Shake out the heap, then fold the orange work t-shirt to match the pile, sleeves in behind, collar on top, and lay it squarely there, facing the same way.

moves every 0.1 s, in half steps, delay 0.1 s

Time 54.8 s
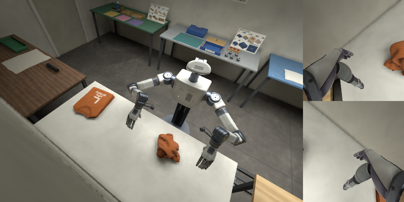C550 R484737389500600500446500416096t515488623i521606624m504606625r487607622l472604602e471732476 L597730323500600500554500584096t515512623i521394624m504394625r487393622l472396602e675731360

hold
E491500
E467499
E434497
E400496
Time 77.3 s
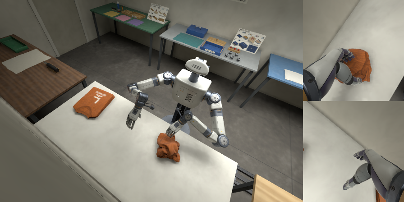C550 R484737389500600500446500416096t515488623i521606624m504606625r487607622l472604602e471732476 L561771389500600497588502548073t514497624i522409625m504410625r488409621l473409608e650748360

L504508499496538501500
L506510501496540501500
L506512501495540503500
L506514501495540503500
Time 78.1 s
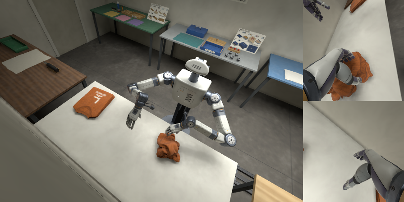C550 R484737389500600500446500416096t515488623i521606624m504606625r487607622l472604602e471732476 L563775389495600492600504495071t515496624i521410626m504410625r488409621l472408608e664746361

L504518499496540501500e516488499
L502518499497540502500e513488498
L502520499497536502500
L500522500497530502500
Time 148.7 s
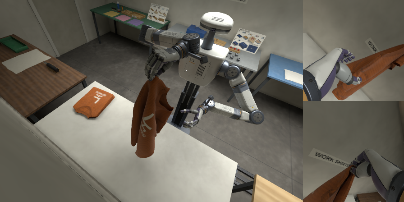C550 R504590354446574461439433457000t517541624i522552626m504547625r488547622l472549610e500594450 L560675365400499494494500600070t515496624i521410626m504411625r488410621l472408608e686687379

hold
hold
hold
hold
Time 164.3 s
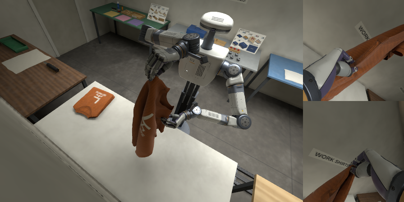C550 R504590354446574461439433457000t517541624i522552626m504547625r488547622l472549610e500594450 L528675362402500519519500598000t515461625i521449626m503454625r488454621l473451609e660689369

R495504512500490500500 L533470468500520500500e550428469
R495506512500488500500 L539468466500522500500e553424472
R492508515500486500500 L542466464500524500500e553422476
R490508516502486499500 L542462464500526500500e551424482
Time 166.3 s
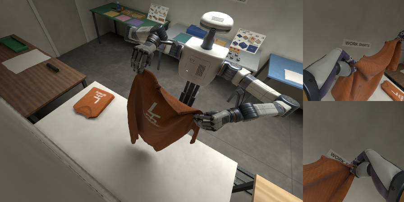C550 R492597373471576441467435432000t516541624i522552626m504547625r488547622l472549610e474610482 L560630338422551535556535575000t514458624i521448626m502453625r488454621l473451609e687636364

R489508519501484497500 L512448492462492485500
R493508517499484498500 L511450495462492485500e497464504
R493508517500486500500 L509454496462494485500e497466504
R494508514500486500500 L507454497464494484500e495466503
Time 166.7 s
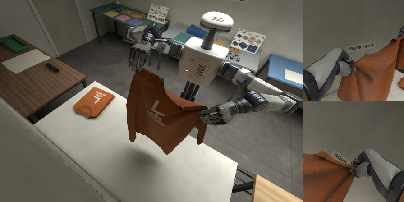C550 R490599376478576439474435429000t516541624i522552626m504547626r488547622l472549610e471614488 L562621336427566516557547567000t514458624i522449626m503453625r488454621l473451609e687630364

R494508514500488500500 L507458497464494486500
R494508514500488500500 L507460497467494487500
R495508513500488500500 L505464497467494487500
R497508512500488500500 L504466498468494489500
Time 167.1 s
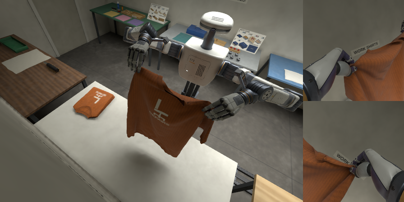C550 R489600379483576437480435427000t516541624i522552626m504547626r488547622l472549610e470617493 L564613335433575497560556558000t514457624i522449626m503452625r488454621l473451609e686624365

R498508510502488499500 L504468500470494488500
R498506510502490499500 L503472501472494489500
R500506509500490500500 L501474502473496491500
R500506509500492500500 L500478500476496492500
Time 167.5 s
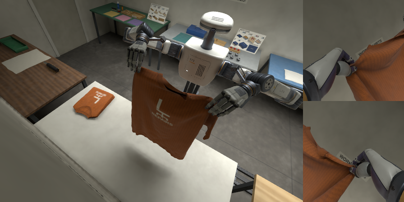C550 R489602381488577437485436425000t516541624i522552626m504547626r488547622l472549610e469619497 L565607334440577479562562548000t514457624i522449626m502452625r488454621l473451609e684620365

R499506507500492500500 L502480499479496493500
R500504504500492500500 L500482500481496494500
R499504503 L500488500488498495500
hold
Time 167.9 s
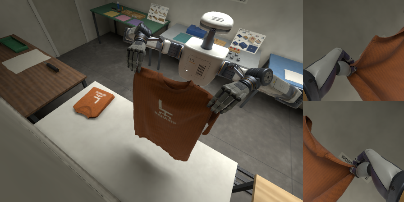C550 R489603382491576436489436424000t516541624i522552626m504547626r488547622l472549610e468621499 L565603333445576467564565541000t514457624i522449626m502452626r488454621l473451609e683618365

hold
hold
hold
hold
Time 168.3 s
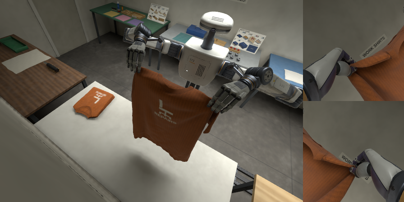C550 R489603382491576436490435424000t516541624i522552626m504547626r488547622l472549610e468621500 L565603333445577466565564540000t513457624i522449626m502452626r488454621l473451609e682617365

hold
hold
hold
hold
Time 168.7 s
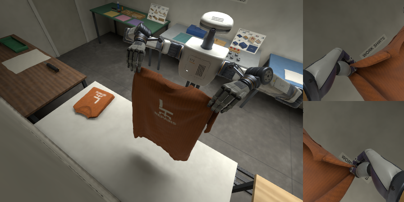C550 R489603382491576436489435424000t516541624i522552626m504547626r488547622l472549610e468621500 L565603333445577466565564540000t514457624i522449626m502452626r488454621l473451609e682617365

hold
hold
hold
hold
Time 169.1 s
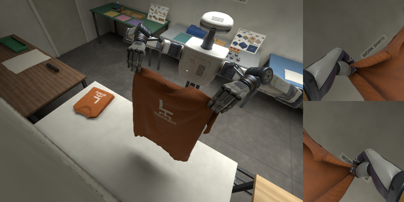C550 R489603382491576436489436424000t516541624i522552626m504547626r488547622l472549610e468621500 L565603333445577466565564541000t513457624i522449626m502452626r488454621l473451609e682617365

hold
hold
hold
hold
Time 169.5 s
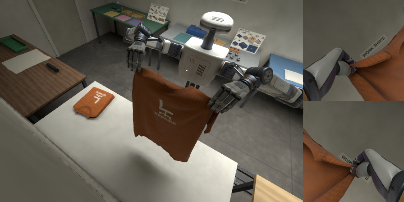C550 R489603382491576436489435424000t516541624i522552626m504547626r488547622l472549610e468621500 L565603333445577466565564540000t513457624i521449626m502452626r488454621l473451609e682617365

hold
hold
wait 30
R501504502508500498500 L501506502504500494500
R502510504514500497500 L501512502507500488500
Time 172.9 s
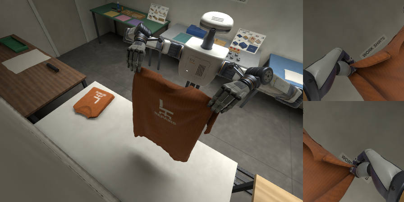C550 R489603382491577436489436424000t516541624i522552626m504547626r488547622l472549610e468621500 L565603333446577466565564541000t513457624i521449626m502451627r488454621l473451609e682617365

R502514504521500497500 L504516503511500481500
R502518504525500497500 L504518503514500478500e487478502
R502520504527500496500 L504518503514500478500
R500520504527500496500 L504520503514500478500
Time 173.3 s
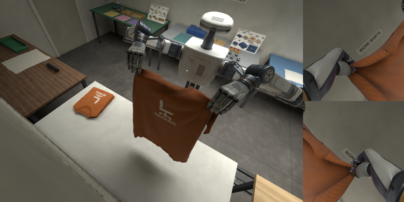C550 R490607383493585448488448416000t516541624i522552626m504547626r488547622l472549610e469619497 L566607334456585473572552545000t513457624i521449626m502451627r488454621l473451609e680615365

R500518504525500497500 L504518503512500479500
R502504504521500497500 L502504504511500481500
R501440502513500498500 L503440501
R501382502e525436461 L501382502
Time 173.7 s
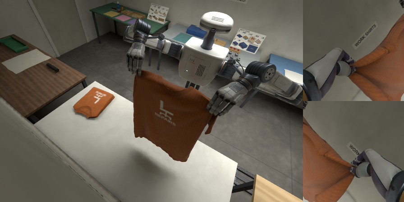C550 R490609384495592462487462409000t516541624i522552626m504547626r488547622l472549610e470616493 L567609335467592480578538549000t513457624i521449626m502451627r488454621l473451609e676611364

R504392503e524442473 L504392503
R501468502 L500468500
R486598480 L488598479e517538489
R472690460 L474690459e534576479
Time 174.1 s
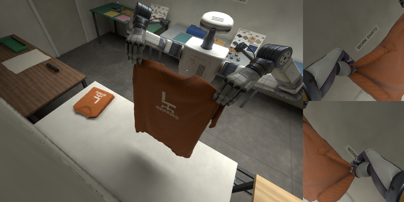C550 R490595385495593462487462408000t516541624i522552626m504547626r488547622l472549610e474607488 L567595335467592480578538549000t513457624i521449626m502450627r488454621l473451609e670604365

R475670463 L475670463
R489564483 L488564484
R511406517 L512406516500500500500
R529306546 L533304546e467418523
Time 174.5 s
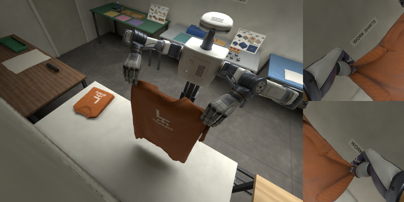C550 R485619378495593463487463408000t516541624i522552626m504547626r488547622l472549610e469619492 L563619328468593481578537549000t513457624i521449626m502450627r488454621l473451609e675614362

R534326548 L533326549e471426523
R519436524 L515436526e490470512
R485596478 L485598478e519540489
R463698447 L465698446e531580476
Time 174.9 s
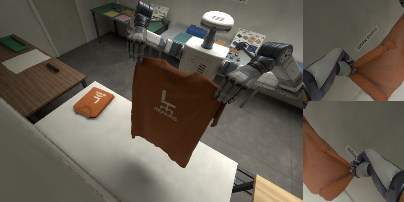C550 R491594386494592462487461409000t516541624i522552626m504547626r488547622l472549610e474608488 L568594337467592479578539549000t512457624i521449626m502450627r488454621l473451609e670603365

R467680451 L467680451
R489578481 L487578482
R517468525 L517470525
R536420556 L539422552
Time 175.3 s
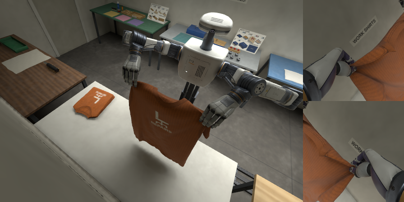C550 R485621377495593463487463408000t516541624i522552626m504547626r488547622l472549610e469620492 L562621328468593481579537550000t512457624i521449626m502450627r488454621l473451609e675615362

R533430549 L534430548
R513470518 L514468520t508464479
hold
R488508484 L488508484
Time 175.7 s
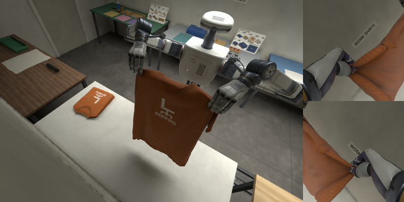C550 R491610386494592462487462409000t516541624i522552626m504547626r488547622l472549610e470616493 L568610336468592479578538549000t512457624i521449626m502450627r488454621l473451609e676611364

hold
hold
hold
R508492512 L508492512
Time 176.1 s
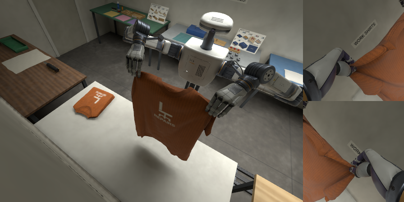C550 R489611384495593463487463408000t516541624i522552626m504547626r488547622l472549610e470616493 L567611334468593480579538549000t512457624i521449626m502450627r488454621l473451609e676611364

R503496505 L504496505
R501500502 L500498500
R500500500 L500500500
hold
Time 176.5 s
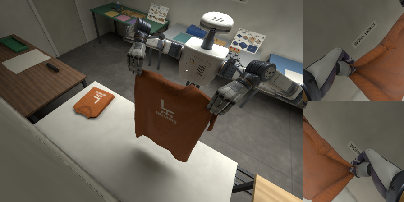C550 R490610385495593463487462408000t516541624i522552626m504547626r488547622l472549610e470616493 L567610335468593480578538549000t512457624i521449626m502450627r488454621l473451609e676611364

hold
hold
hold
hold
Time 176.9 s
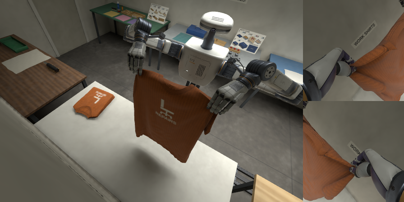C550 R491610386495593463487462408000t516541624i522552626m504547626r488547622l472549610e470616494 L568610336468593480578538549000t512457624i521449626m502450627r488454621l473451609e677611364

hold
hold
hold
hold
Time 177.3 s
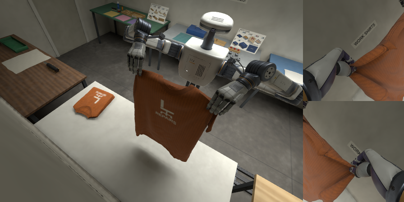C550 R490610386495593463487462408000t516541624i522552626m504547626r488547622l472549610e470616493 L567610336468593480578538549000t512457624i521449626m502450627r488454621l473451609e677611364

hold
hold
hold
hold
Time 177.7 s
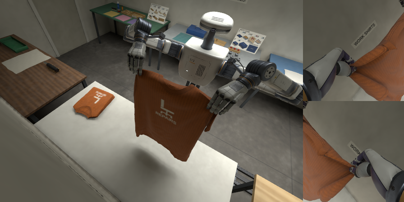C550 R490610386495593463487462408000t516541624i522552626m504547626r488547622l472549610e470616493 L568610336468593480578538549000t512457624i521449626m502450627r488454621l473451609e677611364

hold
hold
hold
hold
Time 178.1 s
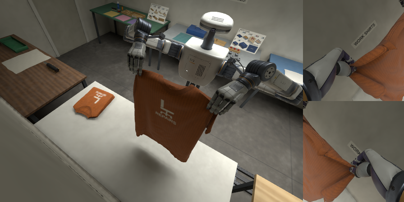C550 R490610386495593463487462408000t516541624i522552626m504547626r488547622l472549610e470616493 L568610336468593480578538549000t512457624i521449626m502450627r488454621l473451609e676611364

hold
hold
hold
hold
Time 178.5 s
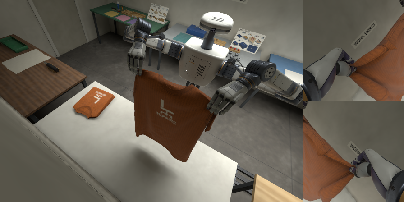C550 R490610386495593463487462408000t516541624i522552626m504547626r488547622l472549610e470616493 L568610336468593480578538549000t512457624i521449626m502450627r488454621l473451609e676611364

hold
hold
hold
hold
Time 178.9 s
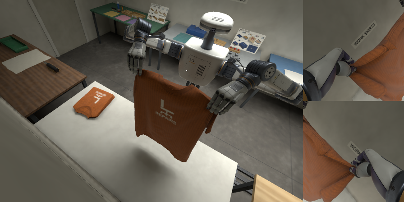C550 R490610386495593463487462408000t516541624i522552626m504547626r488547622l472549610e470616493 L568610336468593480578538549000t512457624i521449626m502450627r488454621l473451609e676611364

hold
hold
hold
hold
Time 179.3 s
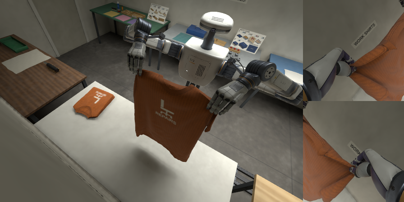C550 R490610386495593463487462408000t516541624i522552626m504547626r488547622l472549610e470616493 L568610336468593480578538549000t512457624i521449626m502450627r488454621l473451609e676611364

hold
hold
hold
hold
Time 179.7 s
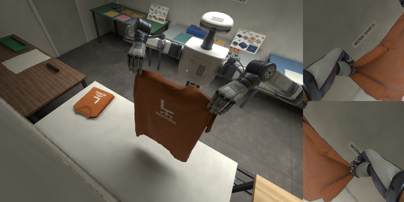C550 R490610386495593463487462408000t516541624i522552626m504547626r488547622l472549610e470616493 L568610336468593480578538549000t512457624i521449626m502450627r488454621l473451609e676611364

hold
hold
hold
hold
hold
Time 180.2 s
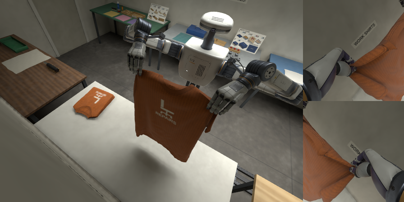C550 R490610386495593463487462408000t516541624i522552626m504547626r488547622l472549610e470616493 L568610336468593480578538549000t512457624i521449626m502450627r488454621l473451609e677611364

hold
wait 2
R517502498500502500500 L509502491500502500500
R533506495502504499500 L518504482
R551508491502504499500e506482486 L529506473502504499500
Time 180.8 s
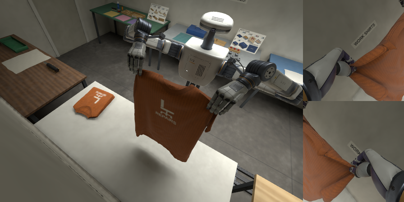C550 R491610386495593463487462408000t516541624i522552626m504547626r488547622l472549610e470616493 L568610336468593480579538549000t512457624i521449626m502450627r488454621l473451609e677612364

R559508489502504499500 L534508470501504497500
R565508488502506499500 L535510467501506497500e521510506
R568510489504506498500 L535512467501506497500
R570510488504508498500 L538510464501506497500
